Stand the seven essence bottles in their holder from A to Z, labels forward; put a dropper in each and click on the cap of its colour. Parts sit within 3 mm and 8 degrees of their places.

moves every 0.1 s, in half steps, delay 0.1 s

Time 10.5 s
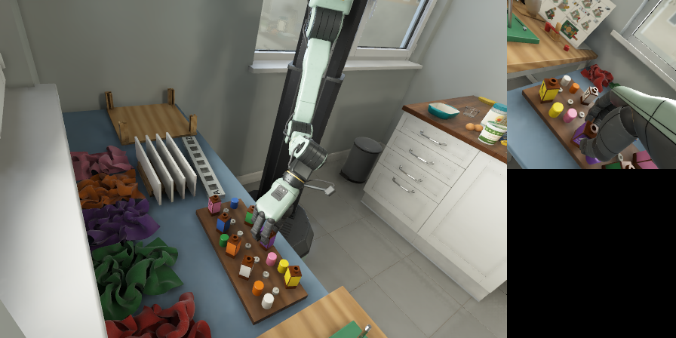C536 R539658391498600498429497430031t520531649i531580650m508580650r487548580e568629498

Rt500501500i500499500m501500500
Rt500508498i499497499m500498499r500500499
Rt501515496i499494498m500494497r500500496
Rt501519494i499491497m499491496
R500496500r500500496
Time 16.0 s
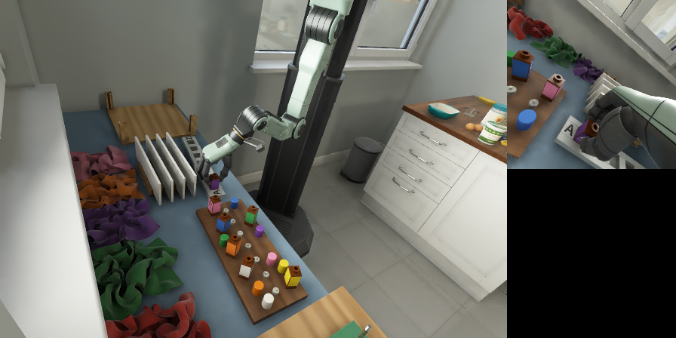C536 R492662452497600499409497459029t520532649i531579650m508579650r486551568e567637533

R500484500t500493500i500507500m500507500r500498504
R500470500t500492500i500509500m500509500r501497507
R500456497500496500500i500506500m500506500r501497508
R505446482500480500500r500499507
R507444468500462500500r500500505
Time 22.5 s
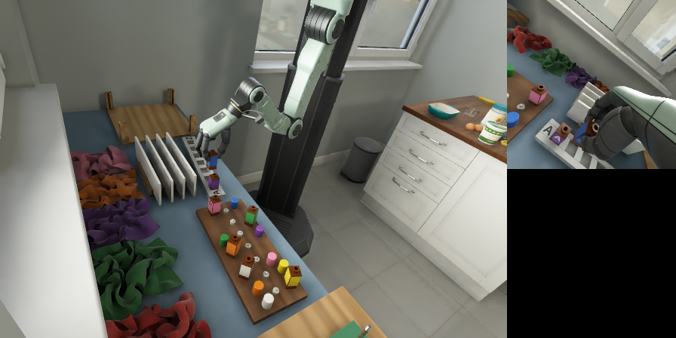C536 R488645462497600497411497454025t520534649i531578650m508578649r486552567e564637532

R498546504
R498526501500500500500
R500512500
hold
hold
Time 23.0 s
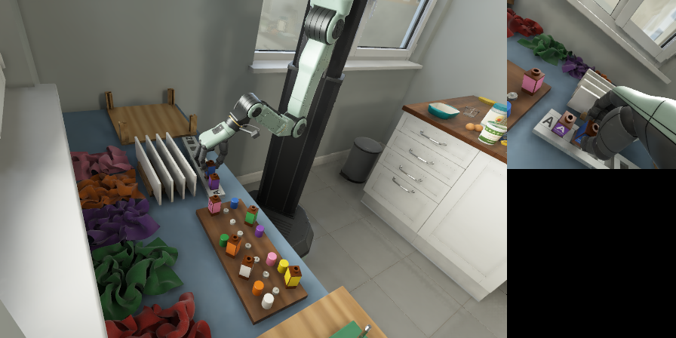C536 R487656463497600499409497460025t520534649i531578650m508578649r486552567e568638536

hold
R500502500
R500506500
R500510500
R500510500
R500510500
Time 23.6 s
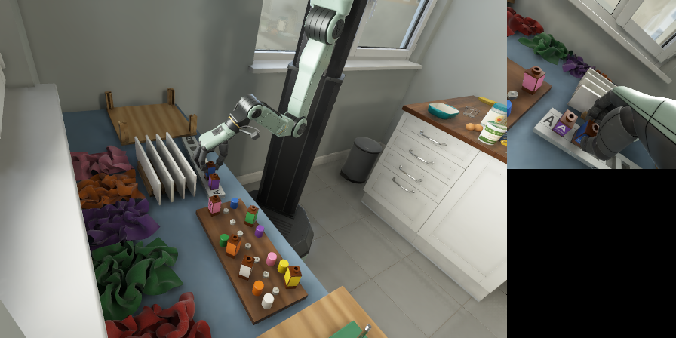C536 R487658463497600499409497459025t520534649i531578650m508578649r486552567e569638537

R500510500
R500510500
R500512500
R500512500
R500510500
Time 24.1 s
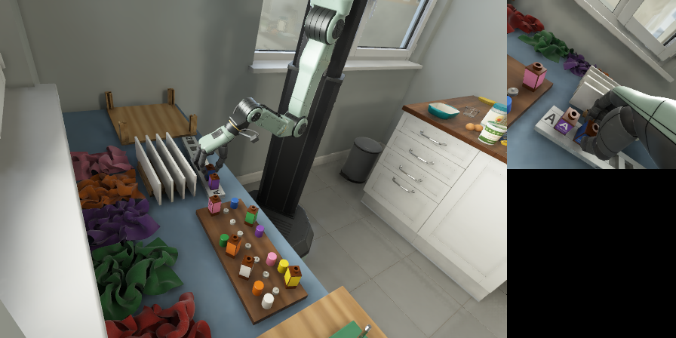C536 R487661463497600499409497459025t520534649i531578650m508578649r486552567e570638537

R500510500
R500500500
hold
hold
hold
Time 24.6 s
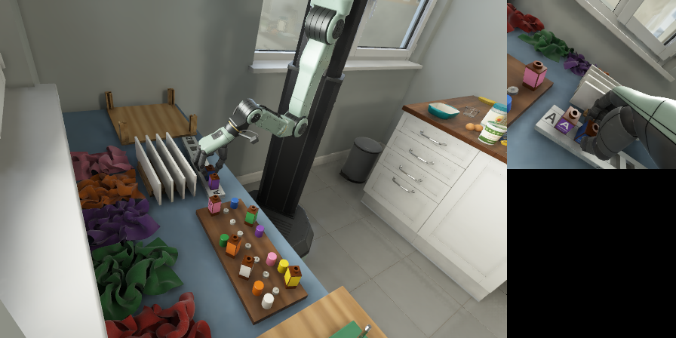C536 R487661463497600499409496459025t520534649i531577650m508578649r486552567e570638538

hold
hold
Rt503518495
R501502502t501509498i499495499m500496499
Rt499500500i500501500m500500501
Rt500499500m500501500
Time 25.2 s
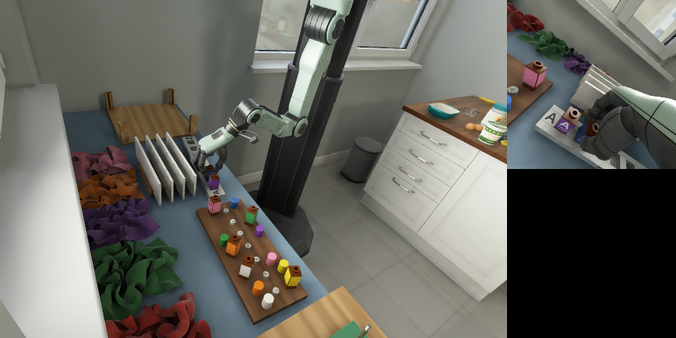C536 R487661463497600499409496459025t520534649i531578650m508578649r486552567e570638538

R500500500
Rt500499500i500501500m500501499
R500498500t500499500m500502500
R500492500t500494500i500506500m500506500r500499501
R500484500t500491500i500508500m500508500r500498506
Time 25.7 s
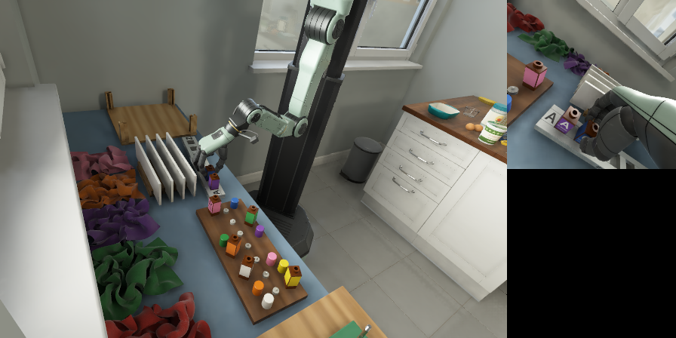C536 R487661463497600499409497459030t520531649i531580650m508581650r486552567e570638538

R500470500i500508500m500507500r500496508
R503454493r500497508
R520444469500502500500r500499506
R541442440502504499500r500500504
R558456415502506499500r500500503
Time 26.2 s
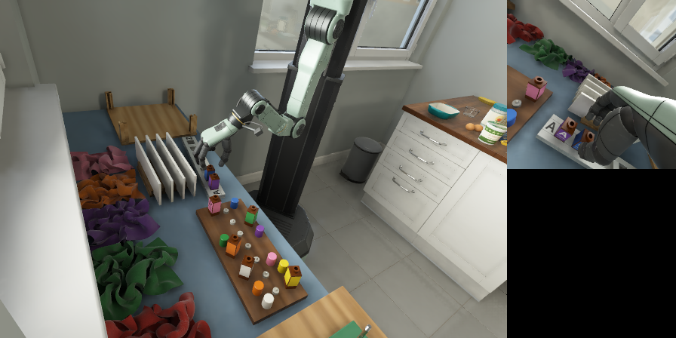C536 R490650459497600498408496461047t520523649i531589650m508589650r487548577e567637534

R566472402502506499500
R571484396500506500500
R573488392500506500500
R575494391499506498500
R575496391499508498500
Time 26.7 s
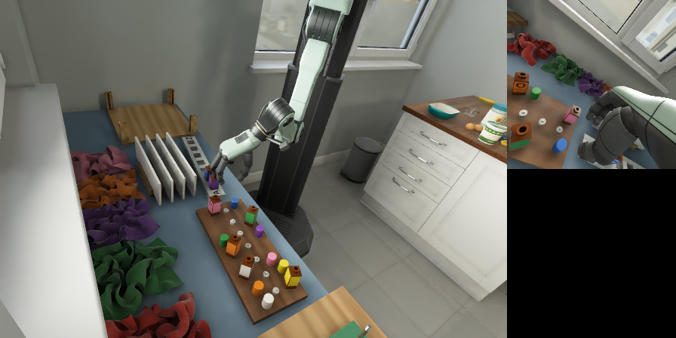C536 R508644431496600500406496467047t520523649i531589650m508589650r487548579e563634516

R573498392499508498500
R573500392499506498500
R573500392499506498500
R573498392499506498500
R571500396499506498500
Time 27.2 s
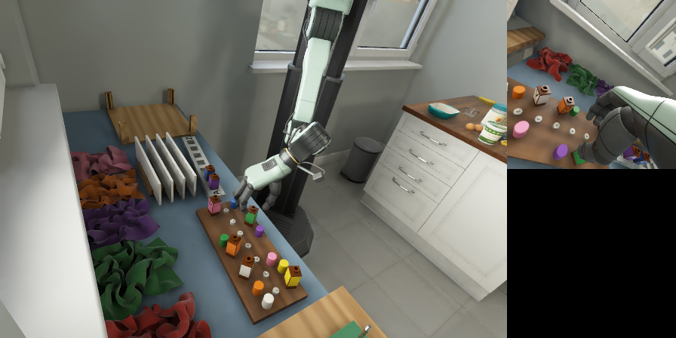C536 R529644401497600500404497474048t520523649i531589650m508589650r487548579e566626493

R569500400499506498500
R563500409497504500500
R557502418497504500500
R552504424499504498500
R545502429499504498500
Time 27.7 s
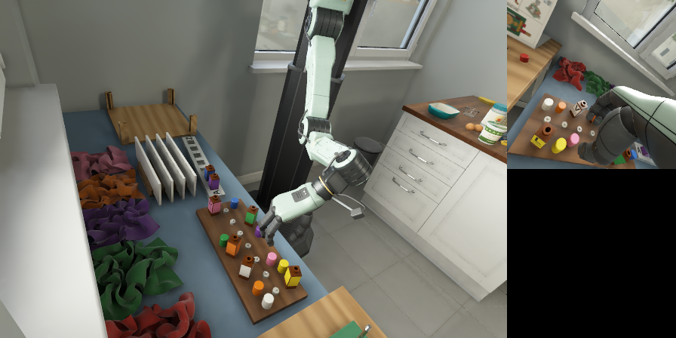C536 R546644375497600501402497479048t520523649i531589650m508589650r487548579e574611471

R541504437497504500500
R533510450
R521516468497502500500
R508516484
R501510494
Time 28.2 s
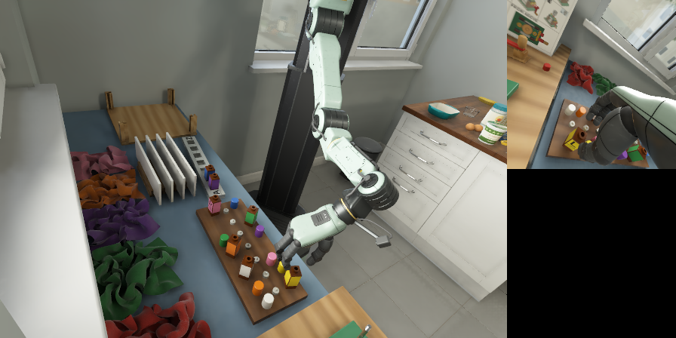C536 R556647362497600500402497483048t520523649i531589650m508589650r487548579e579595457

hold
hold
R497514500500502500500t500502500i500499500m500499500
R497530500500504500500t500506500i500495500m500495500
R497540500
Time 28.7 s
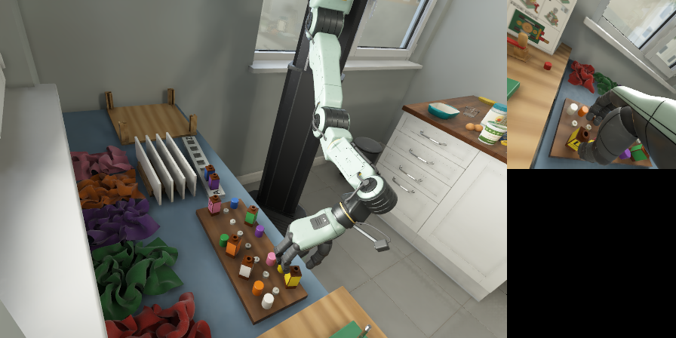C536 R555650361497600500401497484046t520524649i531589650m508589650r487548579e580594456

R500540500499502498500t499505500i500495500m500495500
R500530500t499504500i500495500m500495500
R500520500t500504500i500495500m500495500
R500510500t500505500i500495500m500495500
R500504500t500505500i500495500m500495500
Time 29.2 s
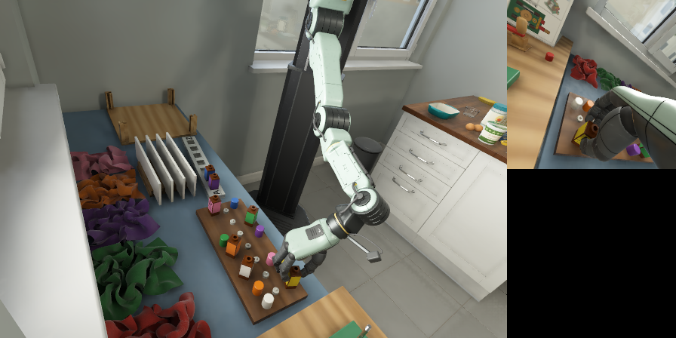C536 R555658361498600500401498485030t519531649i531580650m508580650r487548579e579592455

Rt500500499i500495500m500495500
Rt501507498i499497499m500498499r500500499
Rt501515496i499495498m500495497r500500497
Rt502522494i498493497m500494496r500500496
R500496500t502520495
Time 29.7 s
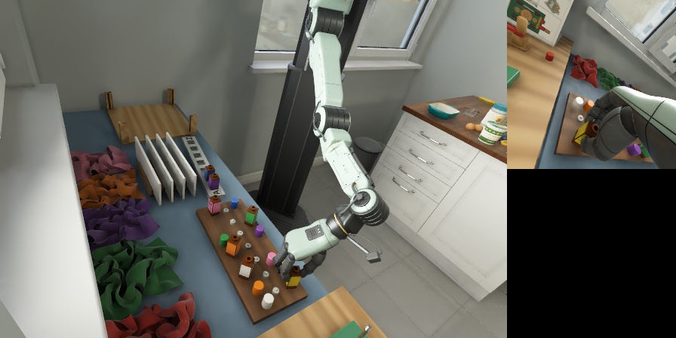C536 R555658361498600499401498485026t519533648i531578650m508578649r487548578e579592455

R498478501i499491497m499492497r500500497
R498454504t502518495r500500497
R492438513500498500500r500500497
R484428523r500501497
R477430533500498500500r500501497
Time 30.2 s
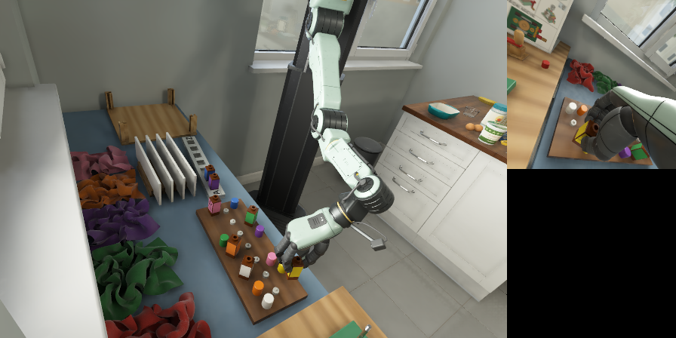C536 R554648363498600499401498484025t519534648i531578649m508578649r487548573e579595458

R469444544
R465456551501496502500r500501497
R461460556
R454466569503496500500
R448472578502494499500r500502499
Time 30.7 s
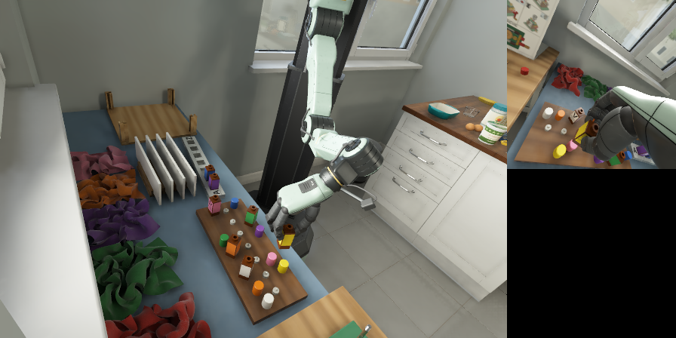C536 R545634376497600498402497481025t519534648i531578649m508578649r487550568e575606467

R440480589502494499500
R434486598503492500500
R429492604503492500500
R427498608503494500500
R426500611501492502500
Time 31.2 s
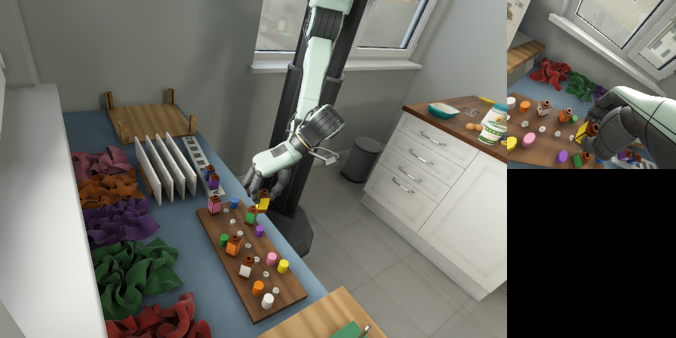C536 R528629403498600498403498474025t519534648i531578649m508578649r487552568e567620484

R426500611501492502500
R425500609503494500500
R425502609503494500500
R425504609503492500500
R428506609501492502500
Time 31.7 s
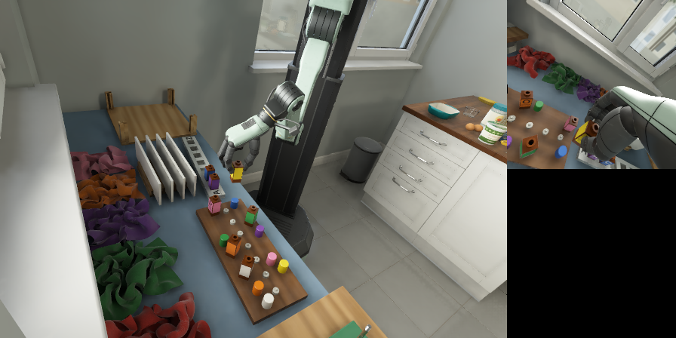C536 R508629433498600498406497467025t519534648i531578649m508578649r487552568e560631505

R430510608500492500500
R432516602500494500500
R436528597501494502500
R438544593501494502500
R445560585501496502500
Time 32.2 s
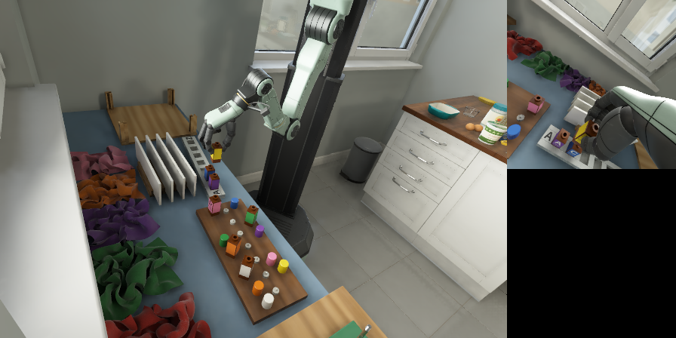C536 R490635462498600498408497460025t519534648i531578649m508578649r487552568e559636524

R458576566501496502500
R472582544
R485568520
R495550506501500502500
R500530500
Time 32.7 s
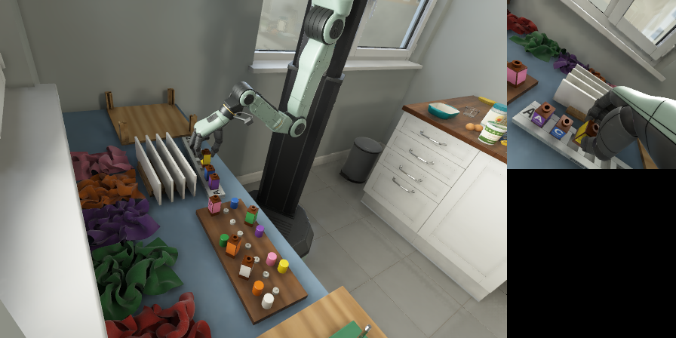C536 R481653475498600498410498457025t519534648i531578649m508578649r487552568e568638537

R500512500
R502504499
hold
hold
hold
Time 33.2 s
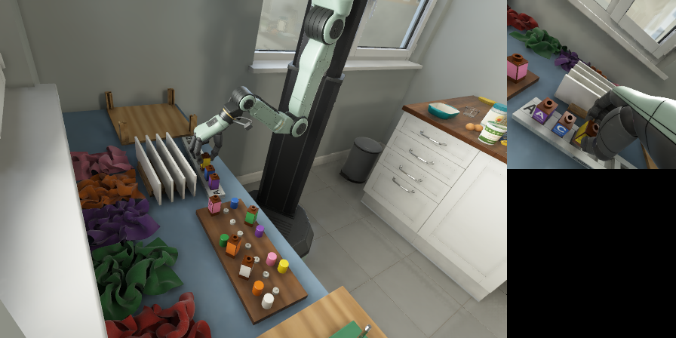C536 R481656475498600499410497457025t519534648i531578649m508578649r487552568e570638538

R500500500
R503502500
R503506500502500499500
R503508500
R500510500
R500510500
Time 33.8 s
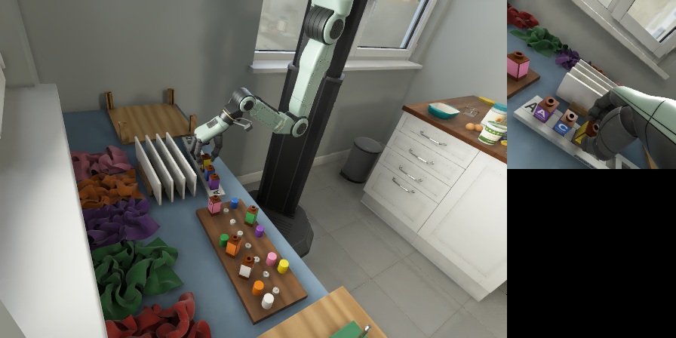C536 R482658475498600499410498457025t519534648i531578649m508578649r487552568e570638539

R500510500
R500512500
R500512500
R500510500
R500510500
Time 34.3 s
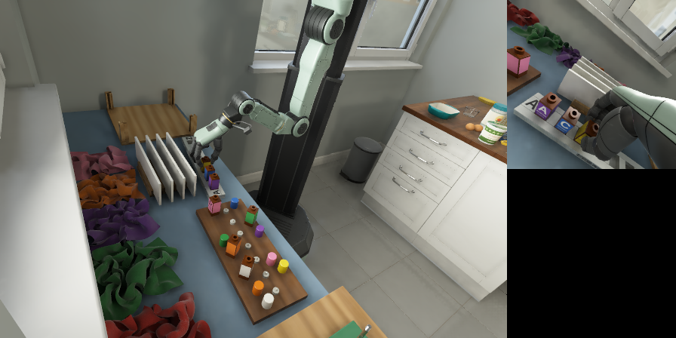C536 R481661475498600499410498457025t519534648i531578649m508578649r487552568e571638540

R500510500
R500500500
hold
hold
hold
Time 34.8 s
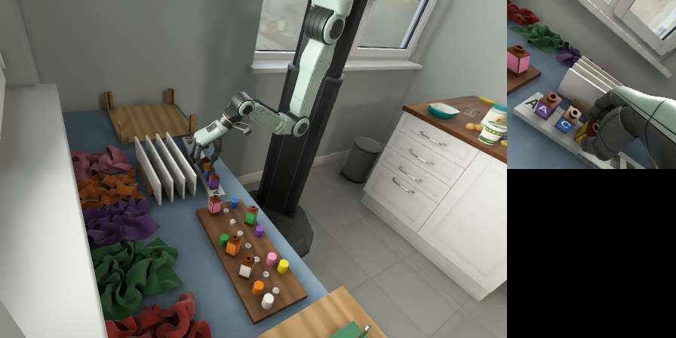C536 R481662475498600499410498457025t519534648i531578649m508578649r487552568e572638540

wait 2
Rt501517495m500492498
Rt500508498i499496499m500496499
R500502500t501500500i500501500m499500500
Rt500499500m500501500
R500500500i500501500
Rt500499500i500501500m500501500
R500498500t500499500i500502500m500502500
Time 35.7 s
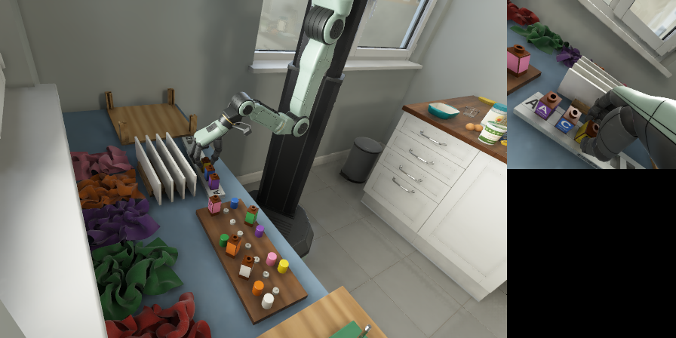C536 R481662475498600499410498457029t519532648i531580649m508580649r487552568e572638540

R500492500t500494500i500505500m500506500r500499501
R500484500t500491500i500509500m500509500r500498506
R502470499i500507500m500507500
R502458496500496500500t500496500r500499507
R513448484500482500500r500499506
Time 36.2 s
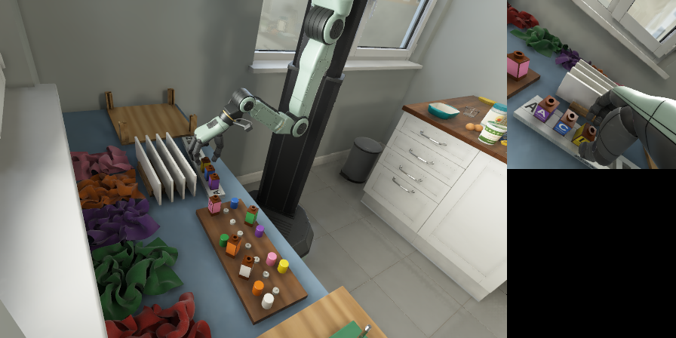C536 R482657475498600499410498457046t519524648i531588650m508589650r487550573e571638539

R526446467503464500500r500499505
R537456452504450502500r500499503
R541472444503442500500
R543482443501438502500r500500501
R545488442501438502500
